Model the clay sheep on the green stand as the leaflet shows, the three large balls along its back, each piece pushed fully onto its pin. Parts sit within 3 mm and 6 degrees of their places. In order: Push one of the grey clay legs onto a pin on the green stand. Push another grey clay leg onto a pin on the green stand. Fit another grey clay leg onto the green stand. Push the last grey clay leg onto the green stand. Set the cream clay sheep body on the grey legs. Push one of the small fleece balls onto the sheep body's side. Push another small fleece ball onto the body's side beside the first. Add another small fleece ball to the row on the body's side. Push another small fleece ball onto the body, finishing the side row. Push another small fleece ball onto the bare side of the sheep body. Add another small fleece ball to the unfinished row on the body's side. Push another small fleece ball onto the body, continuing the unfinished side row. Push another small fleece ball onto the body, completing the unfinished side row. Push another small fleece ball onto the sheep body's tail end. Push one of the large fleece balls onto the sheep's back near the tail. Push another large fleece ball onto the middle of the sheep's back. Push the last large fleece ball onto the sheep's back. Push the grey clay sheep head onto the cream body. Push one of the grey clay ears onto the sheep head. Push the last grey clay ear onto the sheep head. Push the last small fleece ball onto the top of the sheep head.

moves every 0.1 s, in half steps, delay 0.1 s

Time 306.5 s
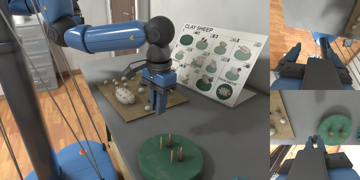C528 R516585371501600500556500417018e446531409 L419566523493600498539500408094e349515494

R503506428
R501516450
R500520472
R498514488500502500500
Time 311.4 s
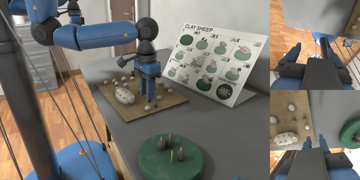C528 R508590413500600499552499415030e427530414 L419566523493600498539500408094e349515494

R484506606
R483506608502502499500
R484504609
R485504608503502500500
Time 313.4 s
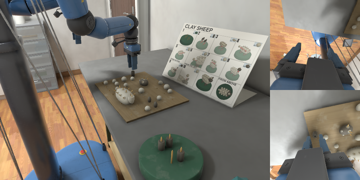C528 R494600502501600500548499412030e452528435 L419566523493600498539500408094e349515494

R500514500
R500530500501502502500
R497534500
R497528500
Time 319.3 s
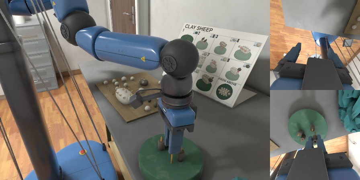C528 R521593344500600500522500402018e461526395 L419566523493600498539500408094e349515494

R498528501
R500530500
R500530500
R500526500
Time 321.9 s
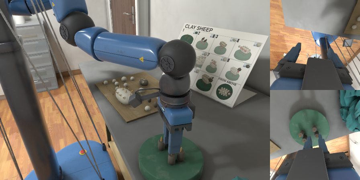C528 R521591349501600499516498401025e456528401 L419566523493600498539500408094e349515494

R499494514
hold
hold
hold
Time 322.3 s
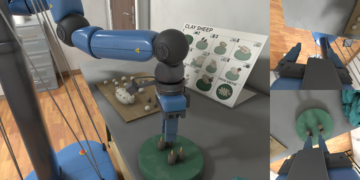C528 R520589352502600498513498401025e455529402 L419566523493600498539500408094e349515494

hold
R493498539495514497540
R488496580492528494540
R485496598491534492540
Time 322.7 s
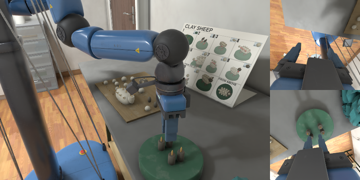C528 R520589358503600495505495400025e449530407 L419566523493600498539501408094e349515494

R486498602491534492540
R486500602492534491540
R486502600492534491540
R486502600492534491526
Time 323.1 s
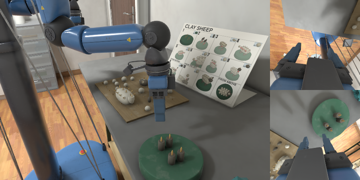C528 R516588380507599487479488403064e435531415 L419567523493600498539500408094e349515494

R483502599492534491500
R475502598494534489500
R467500595494534487500
R456500588496532485500
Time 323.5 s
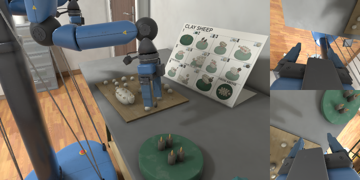C528 R512589402511597478453485413083e424530413 L419566523493600498539500408094e349515494

R445500581497532484500
R440502578498532481500
R440502578498532481500
R441502577499530483500
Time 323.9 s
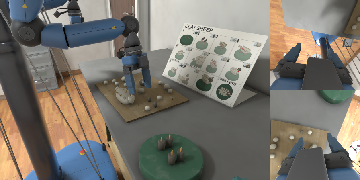C528 R500589420517594471432490428083e417528403 L419566523493600498539500408094e349515494

R445504571499528483500
R452512561499524486500
R461520547500518490500
R476526530501512494500
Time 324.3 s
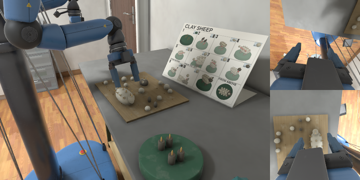C528 R489590434523591465418499443083e423528396 L419566523493600498539500408094e349515494

R489528515
R497518505
hold
hold
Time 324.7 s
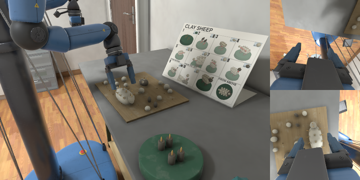C528 R486595437523590464416500446083e424528396 L419566523493600498539500408094e349515494

hold
R501516502500502500500
R501530502
R501532502
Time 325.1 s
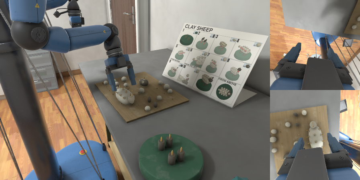C528 R486598438523590464415500447083e425529397 L419566523493600498539500408094e349515494

R500528500
R500522500
R500516500
hold
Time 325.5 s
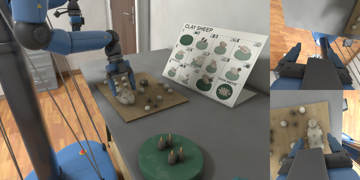C528 R486603438523590464416500446083e426529398 L419566523493600498539500408094e349515494

hold
hold
R500500500500500500460
R500500500500500500460
R500500500500500500460
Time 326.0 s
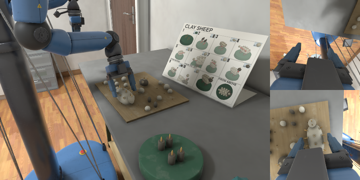C528 R486604438523591464416500446083e426529398 L419566523493600498539500408094e349515494

hold
R500500500500500500460
R500500500500500500490
R500500500500500500490
R500500500500500500490
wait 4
R500480500
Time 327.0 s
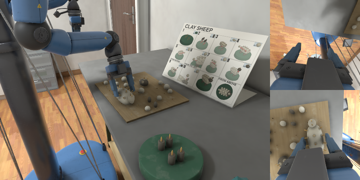C528 R486604438523591464415500447070e426529398 L419566523493600498539500408094e349515494

R503462495
R517454473498502501500
R529454450498504501500
R541460430498506501500
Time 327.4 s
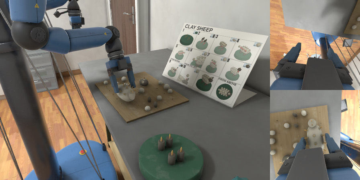C528 R489596434522591464415499447070e422528397 L419566523493600498539500408094e349515494

R549468418498506501500
R552476413497506503500
R552478413496506501500
R552476413496506501500
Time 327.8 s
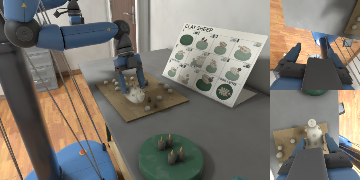C528 R499590416518591463413497451070e417528405 L419566523494600498539500408094e349515494

R554476411496506501500
R551478408498506501500
R549478408498506501500
R542478406497506500500
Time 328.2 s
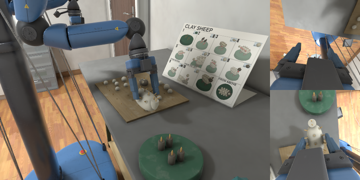C528 R511586396515591461411495455070e424530414 L419566523493600498539500408094e349515494

R535478404497506497500
R528478402499504496500
R522478401499504496500
R519482404499504496500
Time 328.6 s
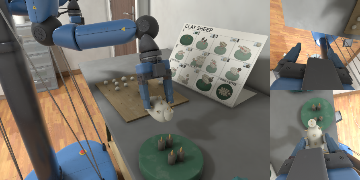C528 R518582375515591461409497459070e432531416 L419566523493600498539500408094e349515494

R517486408500502497500
R518494421500502497500
R515502436
R508510457499502498500
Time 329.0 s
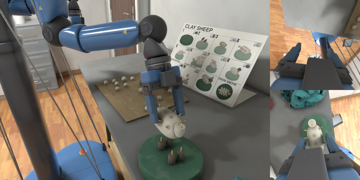C528 R521581356516591461408499461070e441531413 L419566523493600498539500408094e349515493

R507514476
R504510492
hold
R498496501
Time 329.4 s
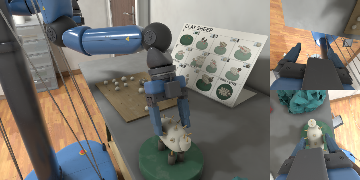C528 R522583351516591461408499461070e443531412 L419566523493600498539500408094e349515494

hold
hold
hold
R500504500500500497500
R502510499
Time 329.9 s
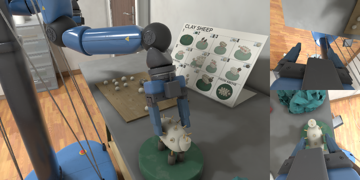C528 R522583351516591461408500461070e442531412 L419566523493600498539500408094e349515494

R499514498
R499512498
R498514501
R498516501
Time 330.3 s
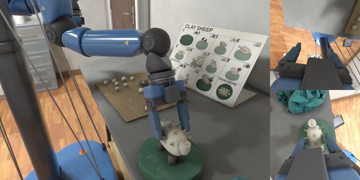C528 R522587351517591461408501461070e442531412 L419566523493600498539500408094e349515494

R500512500
R500506500
hold
R500500500
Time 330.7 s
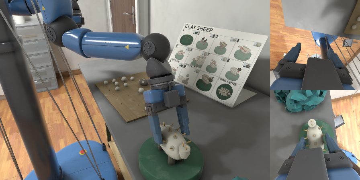C528 R522589351517590461408500461070e443531412 L419566523493600498539500408094e349515494

hold
hold
R500500500502500499510
R500500500502500499506
hold
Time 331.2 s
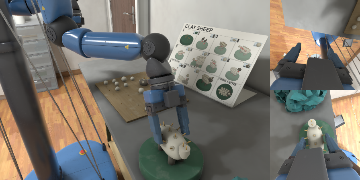C528 R522589351517591461408501461070e443531412 L419567523493600498539500408094e349515494

hold
hold
hold
hold
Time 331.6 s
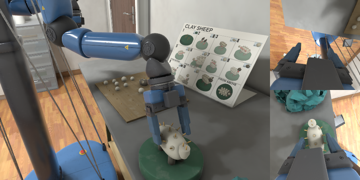C528 R522589351517591462408501461076e442531412 L419566523493600498539500408094e349515494

hold
R499482506
R499466514
R500466541501496502500
R500474570503492503500
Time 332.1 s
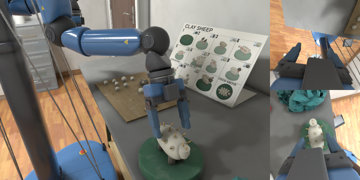C528 R522584355517591462408501460076e441531413 L419566523493600498539500408094e349515494

R501486592504492505500
R501496595504492505500
R501500561504494502500
hold
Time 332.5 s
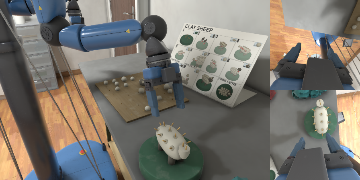C528 R522582373517592465411499455076e436531415 L419567523493600498539500408094e349515494

hold
hold
hold
hold
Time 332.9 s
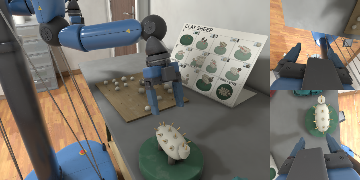C528 R523582372517592466411500455076e436531415 L419566523493600498539500408094e349515494

R503504547501494502460
R507510593504490505460
R507514609505490503460
R508516607505488503500
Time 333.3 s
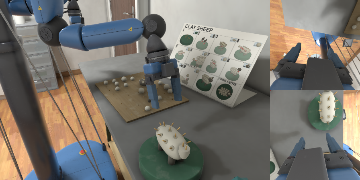C528 R524584388517593468413499450069e434531414 L419566523493600498539500408094e349515494

R507518606507488505462
R508518607508488504500
R508518607508488504500
R508516607507488505500
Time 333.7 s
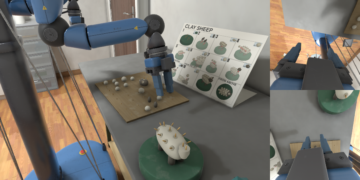C528 R525588412517595474418499442036e437531414 L419566523493600498539500408094e349515494

R507516609507488505500
R507516609507488505500
R507518609507488505500
R508518607508490504500
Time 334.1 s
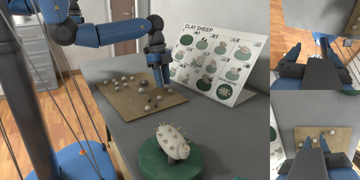C528 R527592435515596479424498435031e444531417 L419566523493600498539500408094e349515494

R508516607508490504500
R507516606507488505500
R507518603505488503500
R506520596507490502500
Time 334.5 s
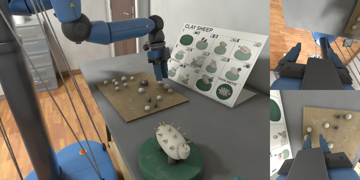C528 R528596458514598484430499429031e454529424 L419566523493600498539500408094e349515494

R505520581507492502500
R504522564505492503500
R502526543
R501524523
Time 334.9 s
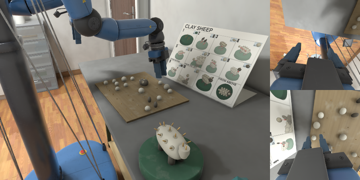C528 R529601473513598487433499426031e460527431 L419567523493600498539500408094e349515494

R499514508
R500504503
hold
hold
R499512498501498502500
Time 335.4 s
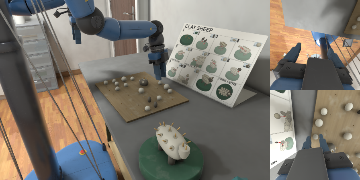C528 R529603474513598488433500425031e461526432 L419566523493600498539500408094e349515494

R499524498
R502528499
R502524499
R500518500
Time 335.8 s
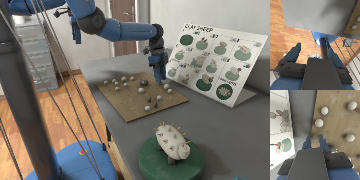C528 R529608474513599488434500425031e462526433 L419566523493600498539500408094e349515494

R500512500
hold
hold
hold
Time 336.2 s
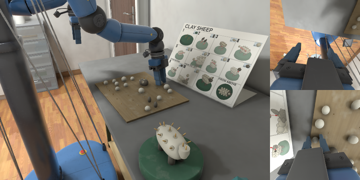C528 R529610474513599489434500425031e463526433 L419566523493600498539500408094e349515494

hold
R500500500500498500469
hold
hold
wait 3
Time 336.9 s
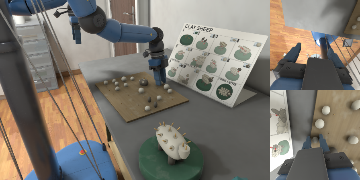C528 R529610474513599489435500424031e463526433 L419566523493600498539500408094e349515494

hold
hold
hold
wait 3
R499480498
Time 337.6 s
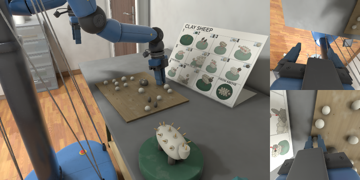C528 R529610474513599489435500424020e463526433 L419566523493600498539500408094e349515494

R499460493502500499500
R499454467505502496500
R500456438509502492500
R501462416514502491500
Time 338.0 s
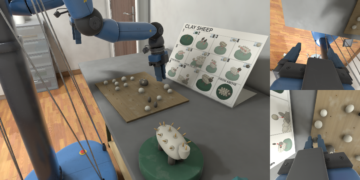C528 R529602469515599491434503425020e455529426 L419567523493600498539500408094e349515494

R500470402515502490500
R500476396515500490500
R500476396514500489500
R501476398515502487500
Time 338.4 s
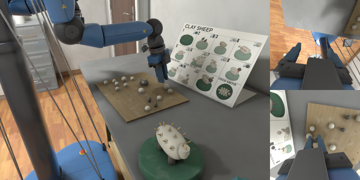C528 R529595448522597503435517426020e441531415 L419566523493600498539500408094e349515493

R500478399515502487500
R500478399514502489500
R500476396514502489500
R500476396517502489500
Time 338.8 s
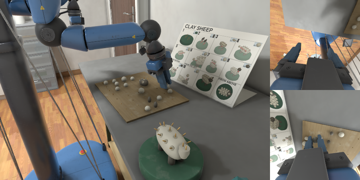C528 R529590425531594515436532430020e431531414 L419566523494600498539500408094e349515494

R499476398517502489500
R495476400514502489500
R491476398514502489500
R484474399515504487500
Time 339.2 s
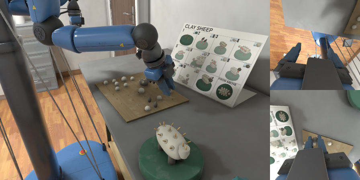C528 R528585403540588526439546436020e432531417 L419566523493600498539500408094e349515494

R478474401516504484500
R477474403516504484500
R475474401516504484500
R474480399514504486500
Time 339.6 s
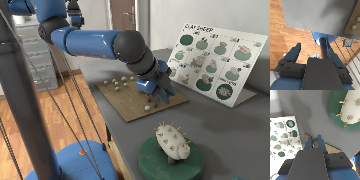C528 R524578381551579535444561444020e437531415 L419566523494600498539500408094e349515494

R474486399514504486500
R477496400516502484500
R480508400514502486500
R484518402514504489500
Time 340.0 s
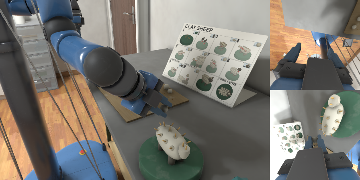C528 R518576359561567543451574453020e445530401 L419567523493600498539500408094e349515493

R489524408514504489500
R493526423511502488500
R499526439508502491500
R505524465506502495500
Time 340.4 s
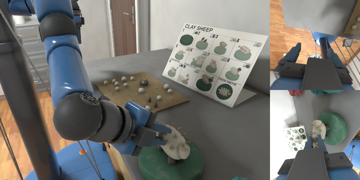C528 R516582340568556548458583462020e450524382 L419566523494600498539500408094e349515493

R510520487503502497500
R509512498
R503504500
R498500501500500500500
